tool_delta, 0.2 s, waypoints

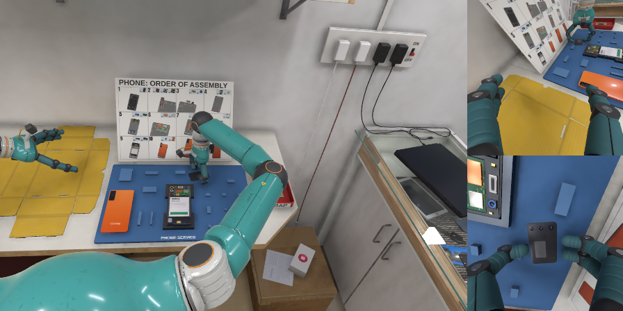R -37 838 845, -1 100 1, -37 -2 93, 46, tips 0 -32 130, 12 31 131, -12 31 131. L -443 694 758, 65 50 57, 56 18 -81, 126, tips 0 75 145, 12 -74 147, -12 -74 147. Base. Camera 849, 7 65 75, 99 -11 0

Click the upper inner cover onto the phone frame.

R500500505500500500501t500500500i500500500m500500500 L500500500t500500500 B500500500
